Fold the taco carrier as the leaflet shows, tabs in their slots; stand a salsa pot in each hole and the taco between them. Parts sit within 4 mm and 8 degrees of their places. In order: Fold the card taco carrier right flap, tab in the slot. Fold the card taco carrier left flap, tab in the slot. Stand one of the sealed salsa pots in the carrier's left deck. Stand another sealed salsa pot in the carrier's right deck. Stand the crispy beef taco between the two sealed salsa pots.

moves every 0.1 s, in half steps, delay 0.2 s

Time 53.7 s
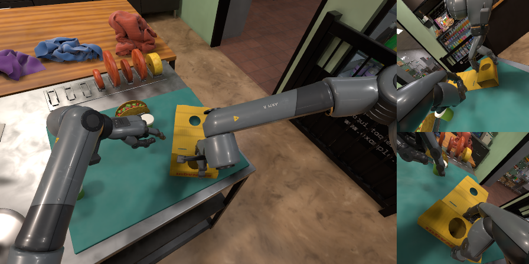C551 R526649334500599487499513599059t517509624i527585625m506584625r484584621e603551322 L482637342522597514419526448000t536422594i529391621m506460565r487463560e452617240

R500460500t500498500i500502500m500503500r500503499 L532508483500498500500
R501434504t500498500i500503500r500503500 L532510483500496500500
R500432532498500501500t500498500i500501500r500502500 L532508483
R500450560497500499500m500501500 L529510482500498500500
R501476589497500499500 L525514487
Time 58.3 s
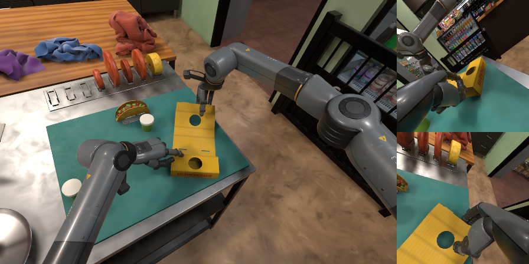C551 R525640388500594466499534594036t517522624i526576625m506573625r485579620e592571323 L496648335524595518422530445000t536422594i530389620m506460565r487463560e456626229

R498492497502500499500t500504500
R499492496 Li498518504
R498492494t500502500 Li498519505
R498492494500500500500t500503500
R498494494 Li498519505
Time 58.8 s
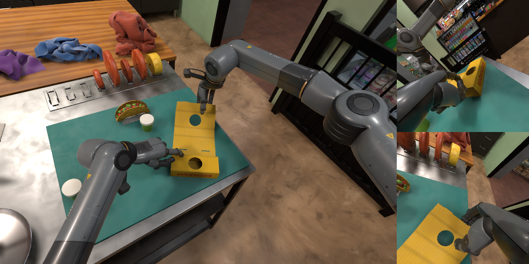C551 R525637387500594467499533594031t517528624i526576625m506573625r485579620e594569323 L496648335524595517422530445000t536422594i530389620m506460565r487463560e456626229

R499496498
R498498501500500500500t499503500 Li498520505
hold
Rt500503500
Rt500503500 Li498521506
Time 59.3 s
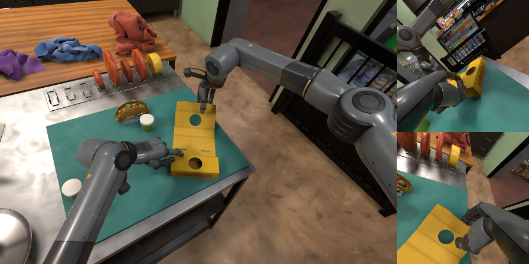C551 R525636386500594467499533594026t517532624i526576625m506573625r485579620e595567324 L496648335524595517422530445000t536422594i530389620m506460565r487463560e456626229

Rt500503500
Rt500503500
R496502501t500503500 Li498520506
Rt500503500
Rt500503500 Li498520505
Rt500503500
Rt500503500 L496524498
